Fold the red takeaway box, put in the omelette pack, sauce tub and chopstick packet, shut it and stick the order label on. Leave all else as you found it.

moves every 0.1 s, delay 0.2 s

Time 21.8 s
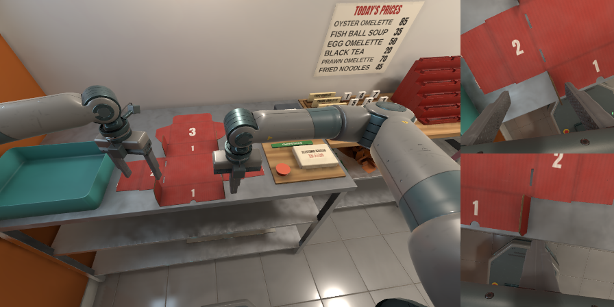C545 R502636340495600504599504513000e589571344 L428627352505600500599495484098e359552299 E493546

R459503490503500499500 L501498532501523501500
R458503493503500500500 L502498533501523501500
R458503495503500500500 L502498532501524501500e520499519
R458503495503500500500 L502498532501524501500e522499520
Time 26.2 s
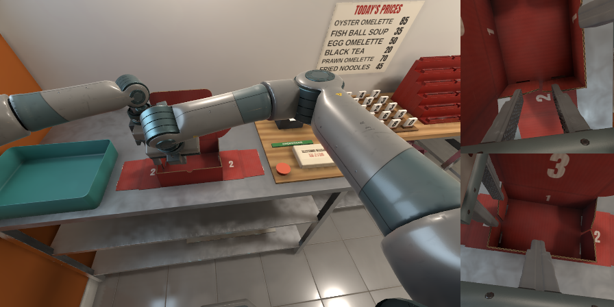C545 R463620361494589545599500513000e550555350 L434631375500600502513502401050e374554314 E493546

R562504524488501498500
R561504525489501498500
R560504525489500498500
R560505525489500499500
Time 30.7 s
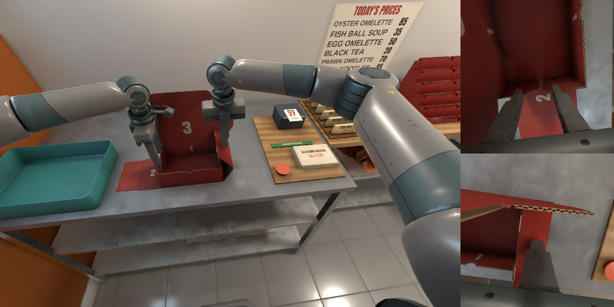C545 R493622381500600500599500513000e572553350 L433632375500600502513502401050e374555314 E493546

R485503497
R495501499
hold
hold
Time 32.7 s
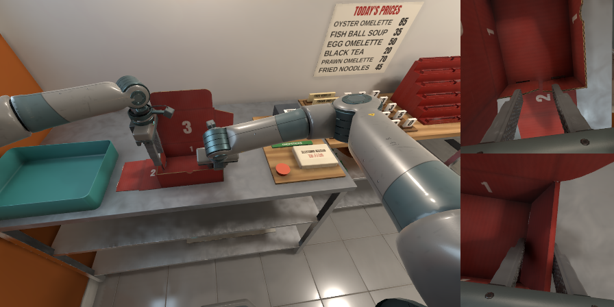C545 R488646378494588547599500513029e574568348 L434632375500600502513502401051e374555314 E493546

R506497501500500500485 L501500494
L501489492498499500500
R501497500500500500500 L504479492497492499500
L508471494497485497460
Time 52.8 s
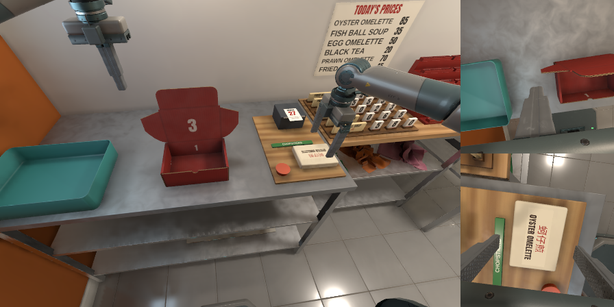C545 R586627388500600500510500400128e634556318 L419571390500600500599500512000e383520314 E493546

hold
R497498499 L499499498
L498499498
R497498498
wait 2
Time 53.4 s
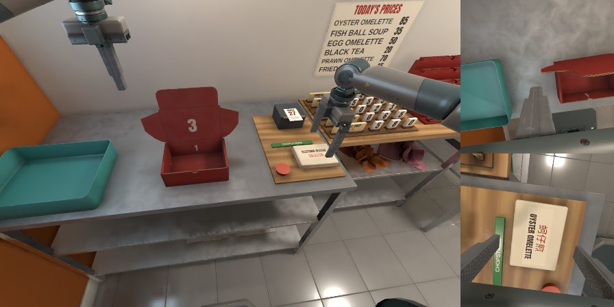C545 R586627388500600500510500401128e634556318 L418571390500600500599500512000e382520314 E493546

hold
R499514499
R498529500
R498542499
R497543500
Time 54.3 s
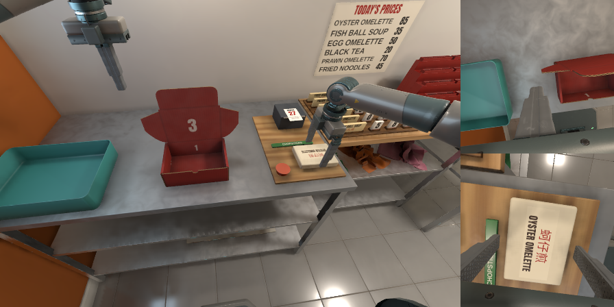C545 R585642388500600499510499401128e633562319 L418571390500600500599500512000e382520314 E493546

hold
R499499499500500500497
R500499499500500500496
hold
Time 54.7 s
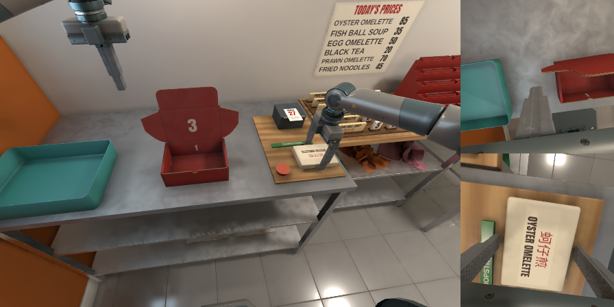C545 R585645388500600500510500401128e633564319 L418571390500600500599500512000e382520314 E493546

R500499499501500500497
hold
R499498499500500500497
hold
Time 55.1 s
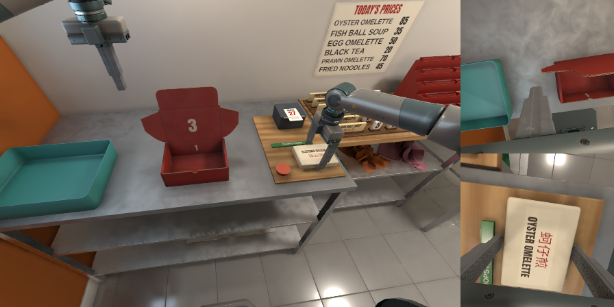C545 R585645388500600500510500401121e633564319 L418571390500600500599500512000e382520314 E493546

R499498499500500500497
hold
R500499499500500500497
hold
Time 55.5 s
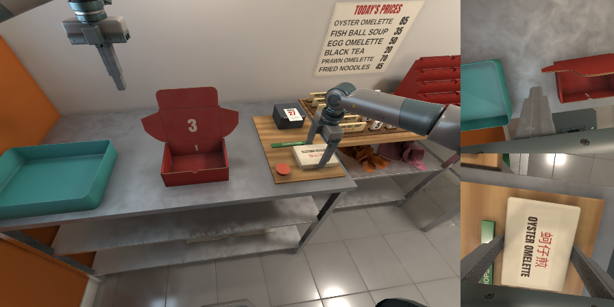C545 R585645388500600500510500401115e633564319 L418571390500600500599500512000e382520314 E493546

R499499499500500500497
hold
R499499499500500500497
hold
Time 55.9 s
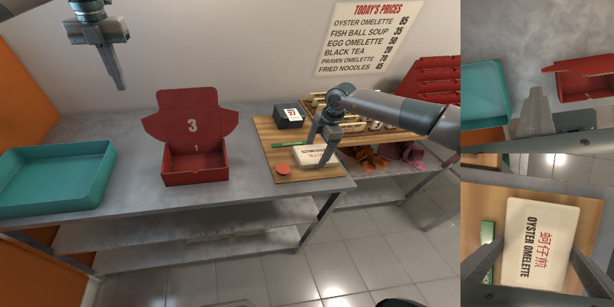C545 R585645388500600500510500401110e633564319 L418571390500600500599500512000e382520314 E493546

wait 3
R499477499
R498456499
R494438498501500500500
R486437495e497475505
R470450492e491479510
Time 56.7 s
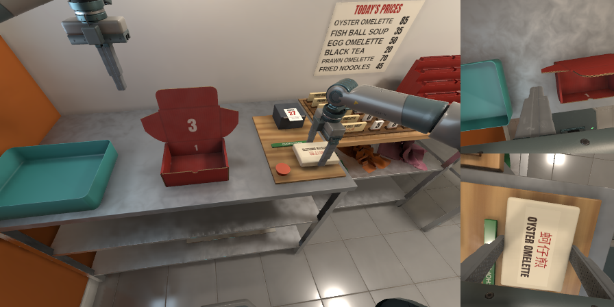C545 R585639388500600500510500401109e633562318 L418571390500600500599500512000e382520314 E493546

R455466489e482485518
R443483487
R438491486
R436497485500499500500
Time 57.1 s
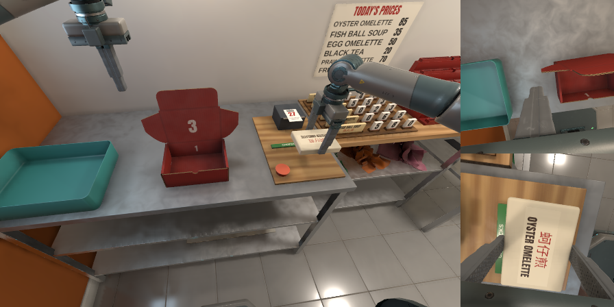C545 R576622387500600500510500400109e631555321 L418571390500600500599500512000e382521314 E493546

R436498484
R437499484
R437499484
R437499485
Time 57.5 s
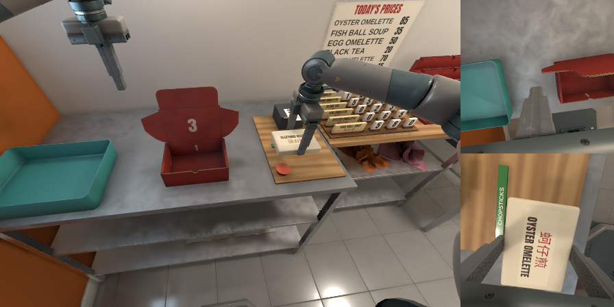C545 R555620382500600500511500401109e622554329 L418571390500600500599500512000e382520314 E493546

R436499485e455501525
R436499487e453499524
R436499488 Le503498502
R436500492500499500500
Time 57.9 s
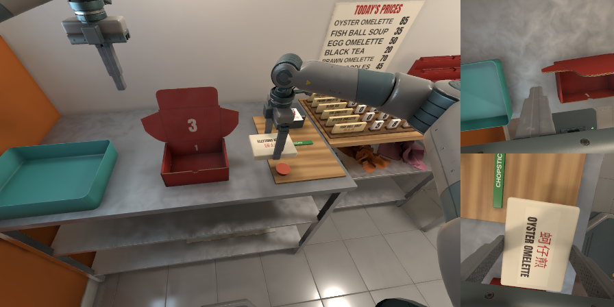C545 R534620377500600500511500401109e609555337 L418571390500600500599500512000e382520314 E493546

R436499495
R436500498
R436501500
R436501502
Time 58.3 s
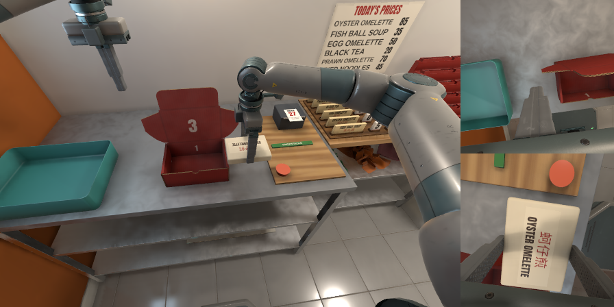C545 R512621375501600500511500401109e591555345 L418571390500600500599500512000e382520314 E493546

R436501502500499501500
R436500502
R438500502
R446502503
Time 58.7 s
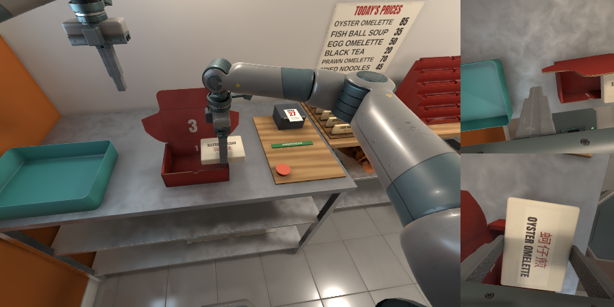C545 R490622375501600500512500401109e570556349 L418571390500600500599500512000e383520313 E493546

R458503504
R475503503
hold
hold
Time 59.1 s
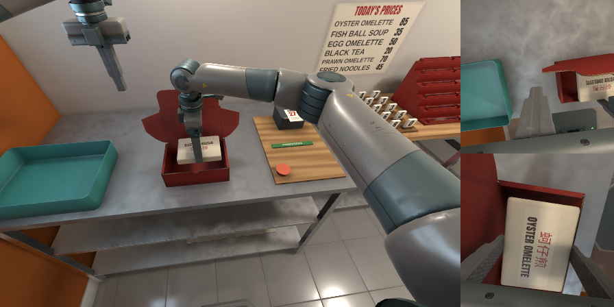C545 R470624377501600499512499401109e551556350 L418572390500600500599500512000e383520313 E493546

hold
hold
hold
hold
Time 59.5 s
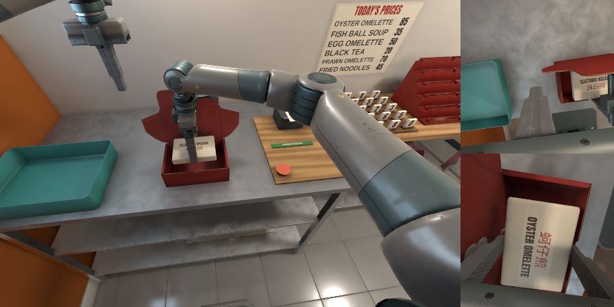C545 R467624377500600500512500401109e548556349 L418571390500600500599500512000e383520313 E493546

hold
R503498499
hold
hold
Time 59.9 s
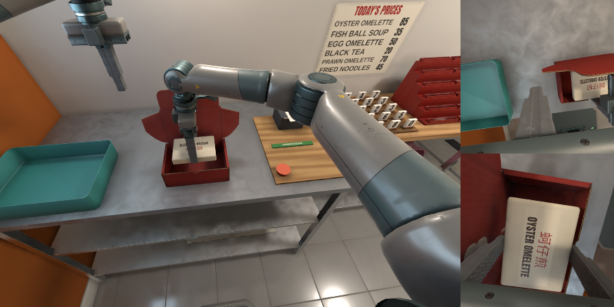C545 R467624377500600500513500401109e548556349 L418571390500600500599500512000e383520313 E493546

hold
hold
R501512499
R501525499
R502537499
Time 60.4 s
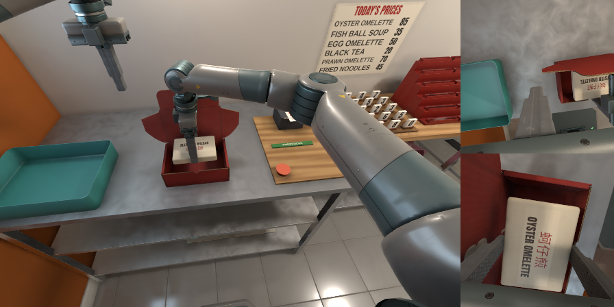C545 R468624377500600500513500401109e548556350 L418571390500600500599500512000e383520313 E493546

R502539500
R501539499
R501537499
R501529498
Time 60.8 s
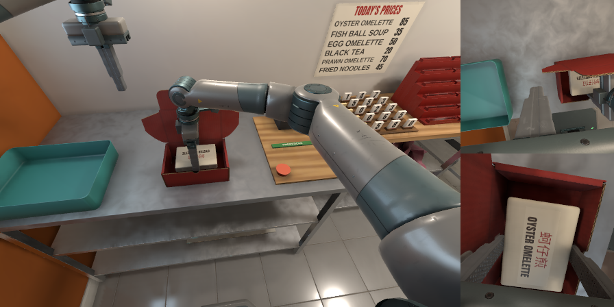C545 R468637378500600500513500401109e548563349 L418572390500600500599500512000e383520313 E493546

R501520499500500500508
R501510499
hold
hold
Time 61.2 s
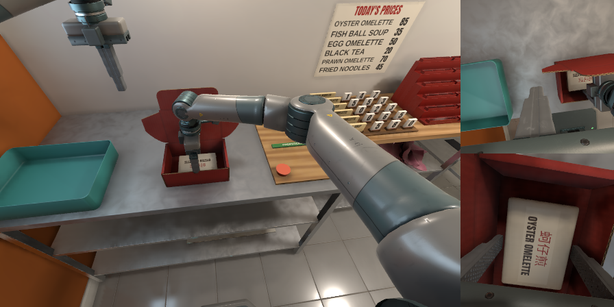C545 R468647378500600500512500401117e547569348 L418571390500600500599500512000e383520313 E493546

R501499499
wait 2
R501477499
R501455499
R503438499
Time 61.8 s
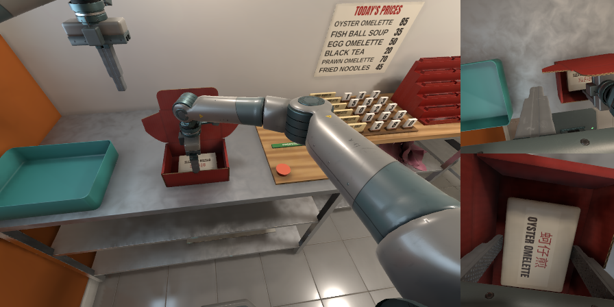C545 R468648378500600500512500401117e547570348 L418571390500600500599500512000e383520314 E493546

R508438497
R525451494
R542467491500499500500
R557484488500494500500 L502499499
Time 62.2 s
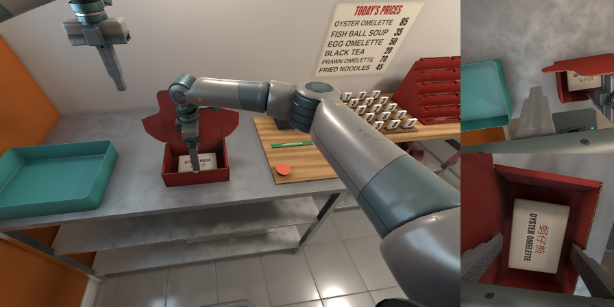C545 R468631377500600500513500401117e549560349 L418571390500600500599500512000e383520314 E493546

R563493486500488500460
R564498486500484500460
R564499486499482500464
R564501488499481500500
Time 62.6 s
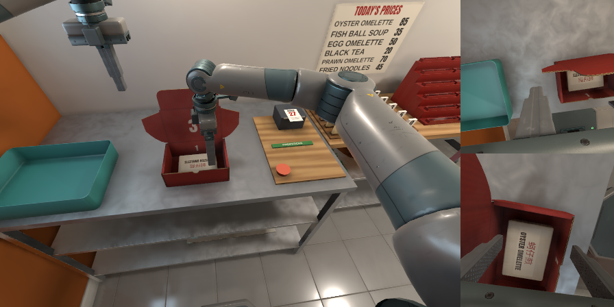C545 R484623374500600501518501402109e566556350 L418571390500600500599500512000e383520314 E493546

R565502491499481499500
R566504495499481499500
R566505498499481499500
R565506500500481500500
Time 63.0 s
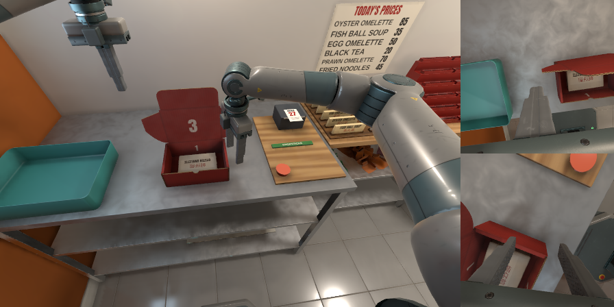C545 R506623370499600501539501408073e588556346 L418571390500600500599500512000e382520314 E493546

R565506501500481500500
R564506501500482500500
R563507501500482499500
R554511500500482499500
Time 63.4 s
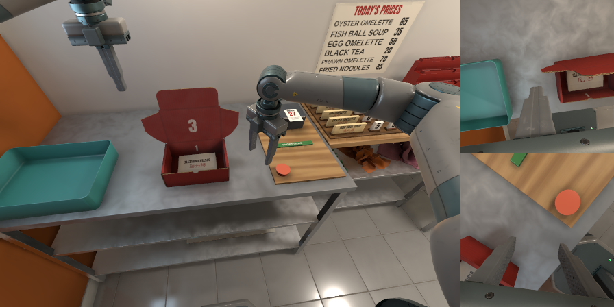C545 R528625370499600500559501419073e608557338 L418571390500600500599500512000e382520314 E493546

R542514500500482499500
R525512499500487499500
hold
hold
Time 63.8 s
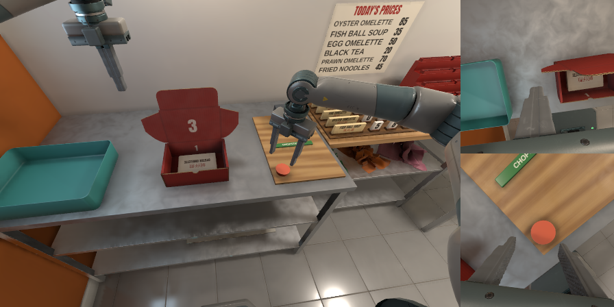C545 R547629371500600500575500434073e622559329 L418571390500600500599500512000e382520314 E493546

R500499499500500500500
hold
hold
R500513499
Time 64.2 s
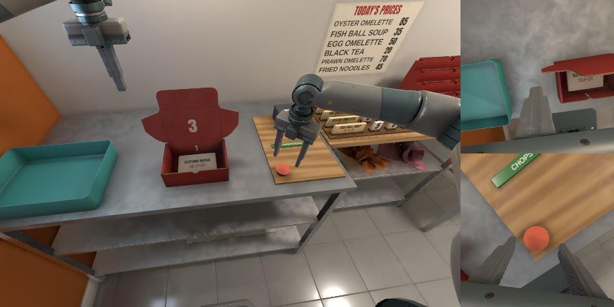C545 R551630371500600500579500439073e624559327 L418571390500600500599500512000e382520314 E493546

R499527499e496511502
R498538498
R498539498
R499530498
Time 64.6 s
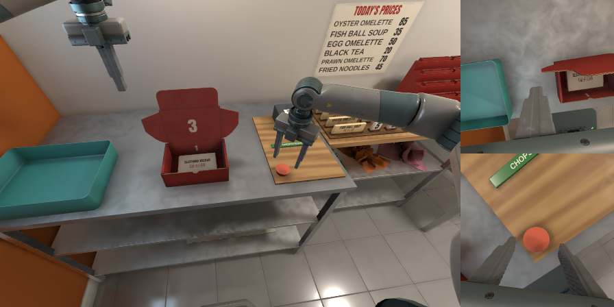C545 R550634371500600500579500439073e624561327 L418571390500600500599500512000e382520314 E493546

R500521498
R499509499
hold
hold
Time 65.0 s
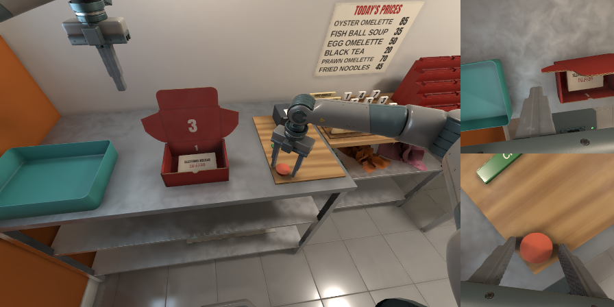C545 R550645370500600500579500439073e623566327 L418571390500600500599500512000e382520314 E493546

R500499499500500500497
R500499499500500500496
R500499499500500500497
hold
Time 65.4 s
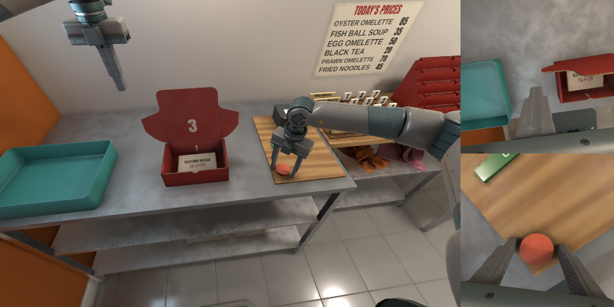C545 R550647370500600500579500439070e623566327 L418571390500600500599500512000e382520314 E493546

R500499499500500500497
hold
R500499499500500500497
hold
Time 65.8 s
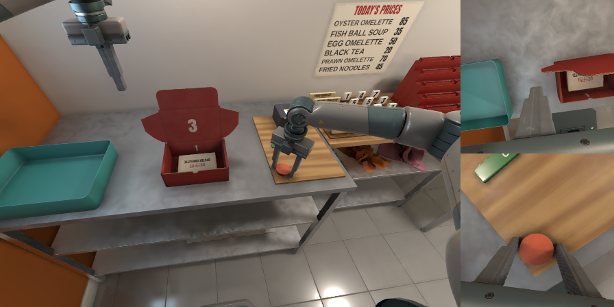C545 R550647370500600500579500439064e623566327 L418571390500600500599500512000e382520314 E493546

R500499499500500500497
hold
R500499499500500500497
hold
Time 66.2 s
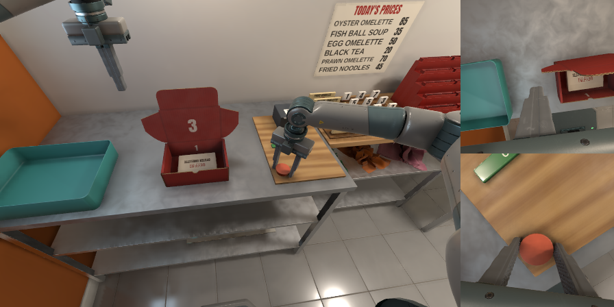C545 R550647370500600500579500439058e623566327 L418571390500600500599500512000e382520314 E493546

R499499499500500500497
hold
hold
hold
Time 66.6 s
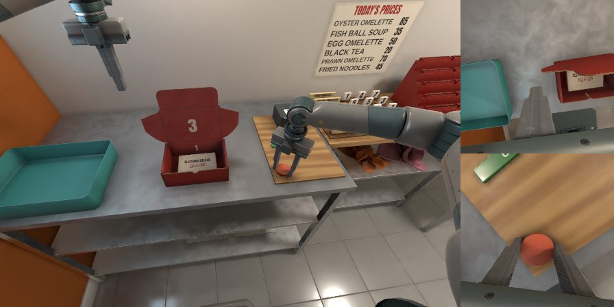C545 R550647370500600500579500439054e623566327 L418571390500600500599500512000e382520314 E493546

hold
R500499499501500500497
R500487499501500500496
R500467499500500500508
R497449500500497500500
R492441499500491500500
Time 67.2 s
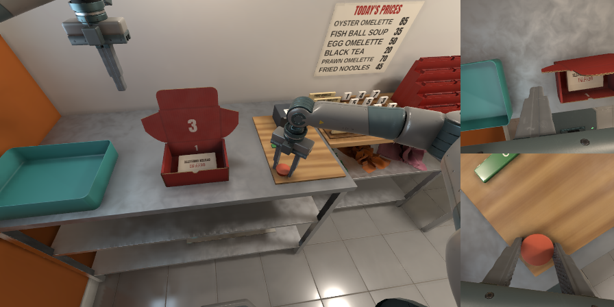C545 R550646370500600500579500439053e623566327 L418571390500600500599500512000e382520314 E493546

R480446501500485499500
R464459503500482499500e471480522
R449475504499481499500e457488529
R441488505500481500500e451492530
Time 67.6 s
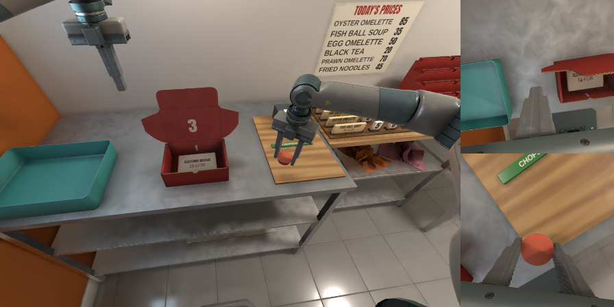C545 R548628371499600501584501446053e622558329 L418571390500600500599500512000e382520314 E493546

R437496505500481500500e446500529
R437500506500482501500e446500526
R437501507500482501500e443502524
R438502508501482501500
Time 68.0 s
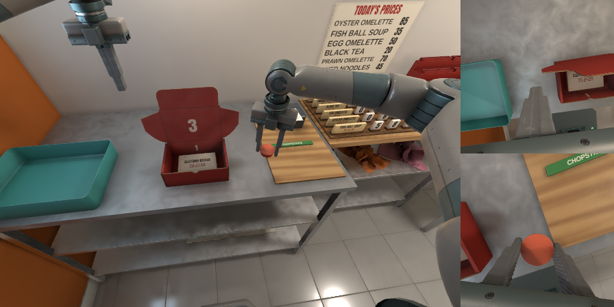C545 R529622373500600500594499466053e607554338 L418571390500600500599500512000e383520314 E493546

R438501510501481500500
R438501511501481500500
R438502511501481500500
R438503511501482501500
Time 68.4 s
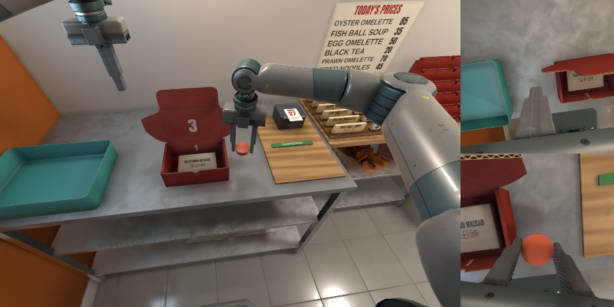C545 R508623376500600499599500487053e587555346 L418571390500600500599500512000e383520314 E493546

R444503511501485501500
R454504511
R469504509
R484502505
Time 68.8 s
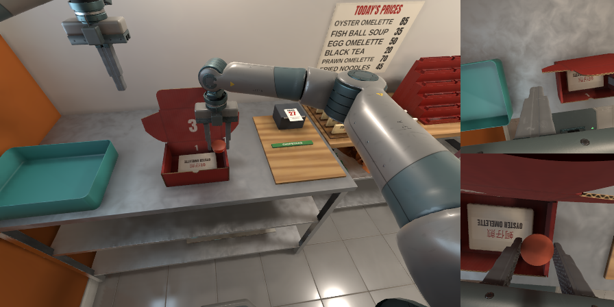C545 R487624380500600499600500509053e566555350 L418571390500600500599500512000e383520313 E493546

hold
hold
hold
hold
